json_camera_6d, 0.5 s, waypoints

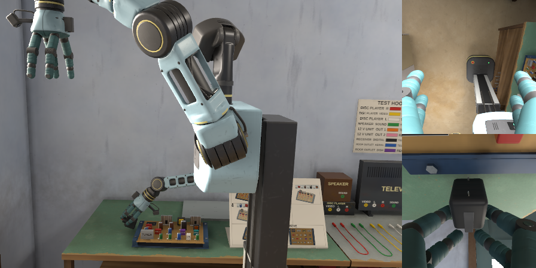R -336 378 1494, -70 70 11, 1 16 -99, 32, tips 19 -24 131, 19 24 131, -19 15 129, -19 -16 129. L -338 -139 756, -3 99 16, -4 -17 99, 112, tips 19 66 131, 19 -66 131, -19 -66 131, -19 66 131. Base. Camera 702, 3 -99 -17
{"right": {"position": [-0.336, 0.378, 1.494], "rotation": [0.712, 0.691, 0.124, 0.012, 0.164, -0.986], "gripper": 0.032, "thumb": [0.019, -0.024, 0.131], "index": [0.019, 0.024, 0.131], "middle": [-0.019, 0.015, 0.129], "ring": [-0.019, -0.016, 0.129]}, "left": {"position": [-0.338, -0.139, 0.756], "rotation": [-0.999, -0.022, -0.048, -0.044, -0.166, 0.985], "gripper": 0.112, "thumb": [0.019, 0.066, 0.131], "index": [0.019, -0.066, 0.131], "middle": [-0.019, -0.066, 0.131], "ring": [-0.019, 0.066, 0.131]}, "base": [0.000, 0.000, 0.000]}

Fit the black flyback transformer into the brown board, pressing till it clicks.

{"right": {"position": [-0.326, 0.377, 1.494], "rotation": [0.713, 0.690, 0.124, 0.012, 0.164, -0.986], "gripper": 0.017, "thumb": [0.019, -0.019, 0.130], "index": [0.017, 0.016, 0.129], "middle": [-0.019, 0.015, 0.129], "ring": [-0.019, -0.016, 0.129]}, "left": {"position": [-0.338, -0.139, 0.755], "rotation": [-0.999, -0.022, -0.048, -0.044, -0.167, 0.985], "gripper": 0.112, "thumb": [0.019, 0.066, 0.131], "index": [0.019, -0.066, 0.131], "middle": [-0.019, -0.066, 0.131], "ring": [-0.019, 0.066, 0.131]}, "base": [0.000, 0.000, 0.000]}
